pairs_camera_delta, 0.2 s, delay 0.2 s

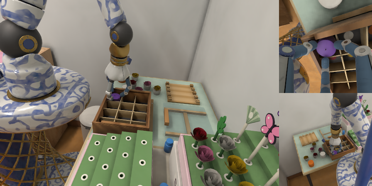R -101 2 685, -17 76 63, 58 60 -56, 39, tips 0 -27 146, 24 14 147, -24 14 147. Base. Camera 1247, 8 -83 -55

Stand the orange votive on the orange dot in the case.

position x=+8 y=-48 z=+4 rotation rx=-1.7 ry=+3.3 rz=+1.7 grip=+18 thumb thumb_x=+0 thumb_y=-9 thumb_z=+1 index index_x=+8 index_y=+4 index_z=+0 middle middle_x=-8 middle_y=+5 middle_z=+0 | base forward=+0 left=+0 turn_left=+0.0
